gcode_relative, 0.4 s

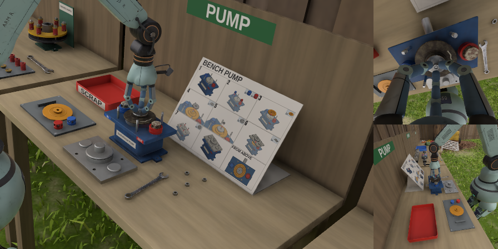R 449 -83 146, 1 0 -100, -74 -67 0, 15, tips 0 -15 147, 13 8 147, -13 8 147. Base. Camera -324 -1022 758, 64 60 -48, 73 -68 12

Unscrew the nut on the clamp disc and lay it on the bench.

G91 G1 X0.3 Y0.1 Z-2.0 A0.0 B0.0 C-2.0 S13.0
M100 (thumb) 0.0 3.2 -0.9
M100 (index) -3.0 -1.4 0.1
M100 (middle) 2.0 -1.6 0.0
